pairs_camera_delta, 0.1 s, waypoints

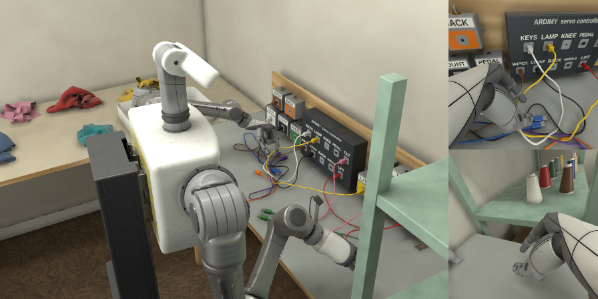R 379 299 1396, 62 38 69, 56 40 -72, 12, tips 15 31 134, 17 71 135, 7 47 80, -11 43 71. L 191 1 1960, 33 94 1, -85 30 -44, 12, tips 15 -31 134, 16 -71 135, 7 -47 80, -11 -43 71. Base. Camera 1916, -4 -86 -52

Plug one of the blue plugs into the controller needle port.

R: position x=+0 y=+0 z=+0 rotation rx=-0.1 ry=+0.0 rz=+0.1 grip=+1 thumb thumb_x=+0 thumb_y=+0 thumb_z=-1 index index_x=+0 index_y=+0 index_z=+1 middle middle_x=+0 middle_y=+0 middle_z=+0 ring ring_x=+0 ring_y=+0 ring_z=-1 | L: position x=+0 y=+10 z=+29 rotation rx=+0.6 ry=+4.7 rz=+2.8 grip=+1 thumb thumb_x=+0 thumb_y=+1 thumb_z=+0 index index_x=+0 index_y=+0 index_z=+0 middle middle_x=+0 middle_y=+0 middle_z=+0 ring ring_x=+0 ring_y=+0 ring_z=+0 | base forward=+0 left=+0 turn_left=+0.0
